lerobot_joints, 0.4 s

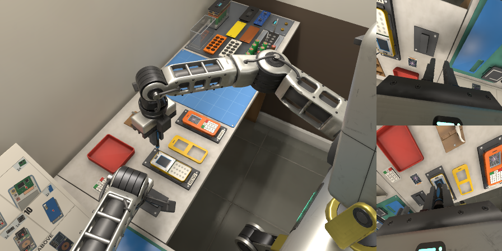R joints 98 5 -90 65 -83 94 62, 508 9 113, 1 0 -100, -4 -100 0, 16. L joints 115 48 -118 117 92 -67 80, 428 177 61, 20 -7 -98, -22 97 -11, 20. Torso joints 303. Base. Camera 160 307 759, 38 -48 -79, -76 -65 3
{"right_j1.pos": 98.2, "right_j2.pos": 5.2, "right_j3.pos": -90.2, "right_j4.pos": 64.7, "right_j5.pos": -83.1, "right_j6.pos": 93.7, "right_j7.pos": 62.2, "right_grip.pos": 14, "left_j1.pos": 114.7, "left_j2.pos": 48.2, "left_j3.pos": -118.0, "left_j4.pos": 117.3, "left_j5.pos": 91.5, "left_j6.pos": -66.5, "left_j7.pos": 79.8, "left_grip.pos": 19, "t1.pos": 303.0, "forward.pos": 0.0, "left.pos": 0.0, "turn_left.pos": 0.0}

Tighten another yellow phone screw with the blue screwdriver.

{"right_j1.pos": 97.3, "right_j2.pos": 3.6, "right_j3.pos": -88.5, "right_j4.pos": 63.5, "right_j5.pos": -84.4, "right_j6.pos": 94.7, "right_j7.pos": 7.5, "right_grip.pos": 0, "left_j1.pos": 114.7, "left_j2.pos": 48.3, "left_j3.pos": -118.0, "left_j4.pos": 117.3, "left_j5.pos": 91.5, "left_j6.pos": -66.5, "left_j7.pos": 79.8, "left_grip.pos": 19, "t1.pos": 303.0, "forward.pos": -0.1, "left.pos": 0.0, "turn_left.pos": 0.0}
